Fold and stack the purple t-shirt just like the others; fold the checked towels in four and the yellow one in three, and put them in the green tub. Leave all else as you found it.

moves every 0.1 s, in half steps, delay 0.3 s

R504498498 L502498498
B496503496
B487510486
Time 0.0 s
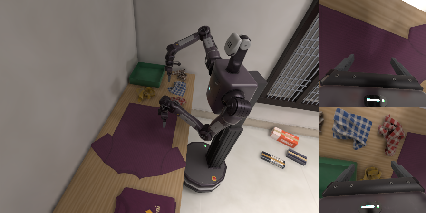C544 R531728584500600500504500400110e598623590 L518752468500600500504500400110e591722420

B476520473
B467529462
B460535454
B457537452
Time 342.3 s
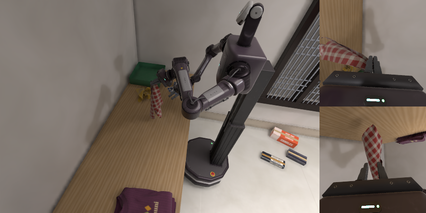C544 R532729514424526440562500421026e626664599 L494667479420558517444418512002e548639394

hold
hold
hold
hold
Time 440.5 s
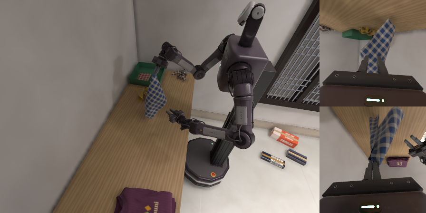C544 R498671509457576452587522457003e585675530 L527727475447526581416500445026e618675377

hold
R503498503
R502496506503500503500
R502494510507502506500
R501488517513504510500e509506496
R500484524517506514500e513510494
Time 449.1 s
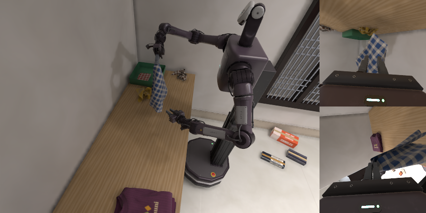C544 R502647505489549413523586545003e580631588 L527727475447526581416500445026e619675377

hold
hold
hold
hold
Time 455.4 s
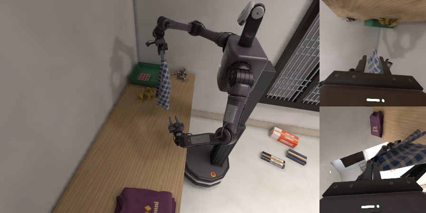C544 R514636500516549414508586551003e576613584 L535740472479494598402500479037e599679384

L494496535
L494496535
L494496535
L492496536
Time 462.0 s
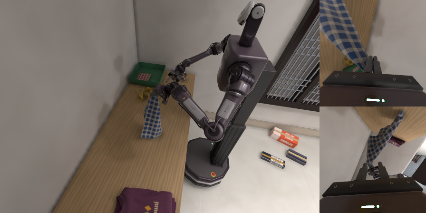C544 R529707530445511417577546455032e637662600 L494685475429559538435424496002e576664379

R514530477487524480500 L500466504485494506500
R511528471488524481500 L502466506487496506500
R511526465488524481500e519526474 L504466505489496505500
R507524462487524480500 L504466505489496505500
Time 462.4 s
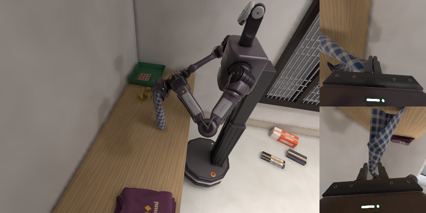C544 R533715526432513427573528437029e645667596 L494678477425559528439421503002e570666387

R506524458487522480497 L503466507490496507500
R505522456488520481500 L502466510490498507500e501546589
R504516459489518485500 L503474503491498504500e532570610
R503510472493514490500 L506486498494496501500e532554584
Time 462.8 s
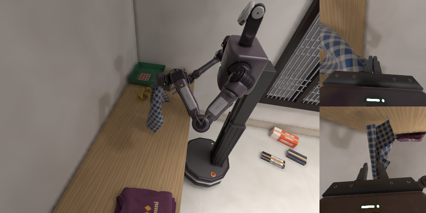C544 R534721518423517439563510423029e649673589 L494670478421558521442419508002e564670400

R504504483498508494500 L506492498496496502500e517522540
L506494498e503504512
R500500496 L503496497498500501500e497498499
R501500497500500500500 Le496496495
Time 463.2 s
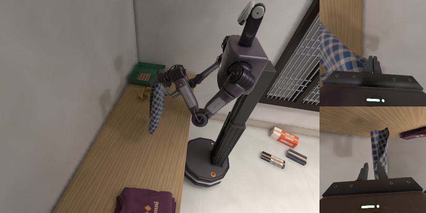C544 R534724512418521446555500416026e652677583 L494667479420557517444418511002e571681418

hold
R502498499
hold
hold
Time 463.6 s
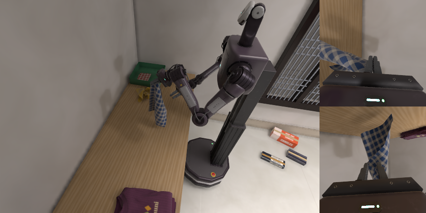C544 R534724511418521447555500416026e652678583 L494667479420557516444418512002e571681418

hold
hold
hold
R501498497
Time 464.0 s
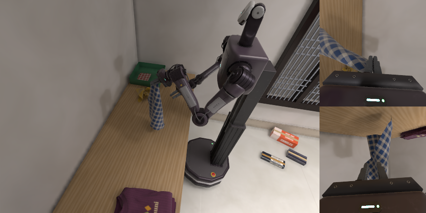C544 R534724511418521447555500416026e652678583 L494667479420557517444418512002e571681418

L504496498
hold
hold
hold
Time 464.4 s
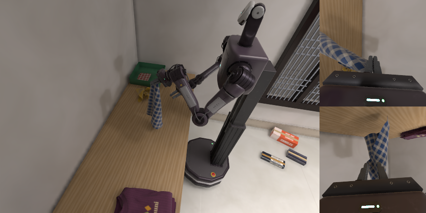C544 R534724511418521447555500416026e652678582 L494667479420557517444418512002e571681419

hold
hold
hold
hold
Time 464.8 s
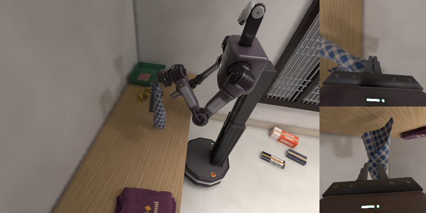C544 R534724511418521447555500416026e652678582 L494666479420557517444418512002e571681419

hold
hold
hold
hold
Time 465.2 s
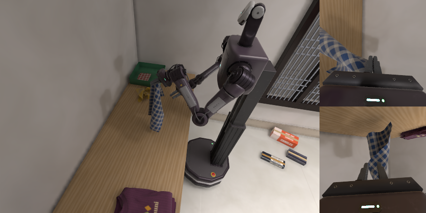C544 R534724511418521447555500416026e652678582 L494666479420557517444418512002e571681419

hold
hold
hold
hold
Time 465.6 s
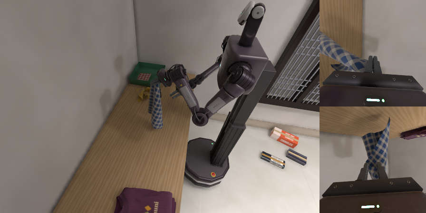C544 R534724511418521447555500416026e652678582 L494666479420557517444418512002e571681419

hold
hold
hold
hold
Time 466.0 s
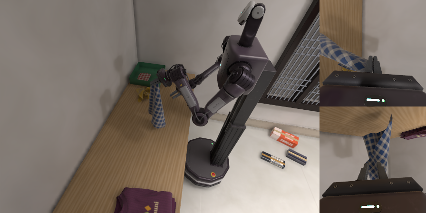C544 R534724511418521447555500416026e652678582 L494666479420557517444418512002e571681419

hold
hold
hold
hold
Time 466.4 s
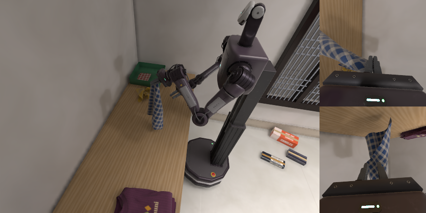C544 R534724511418521447555500416026e652678582 L494666479420557517444418512002e571681419

hold
hold
hold
hold
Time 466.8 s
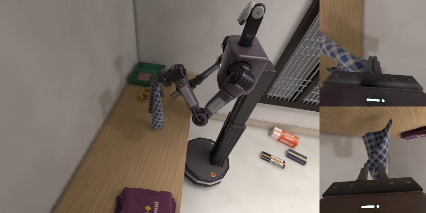C544 R534724511418521447555500416026e652678582 L494666479420557517444418512002e571681419

hold
hold
hold
hold
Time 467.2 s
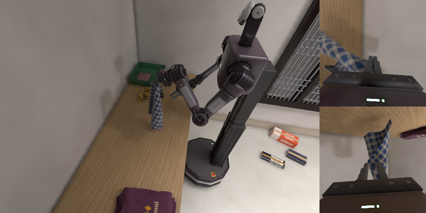C544 R534724511418521447555500416026e652678582 L494666479420557517444418512002e571681419

hold
hold
hold
hold
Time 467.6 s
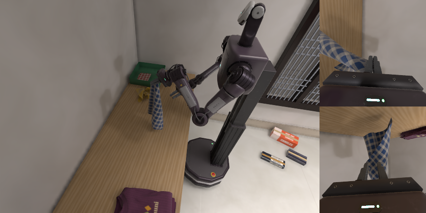C544 R534724511418521447555500416026e652678582 L494666479420557517444418512002e571681419

hold
hold
hold
hold
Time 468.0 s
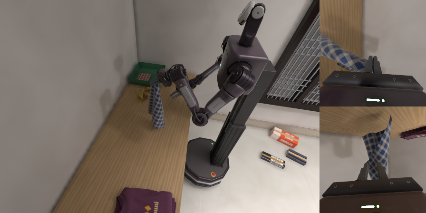C544 R534724511418521447555500416026e652678582 L494666479420557517444418512002e571681419

hold
hold
hold
hold
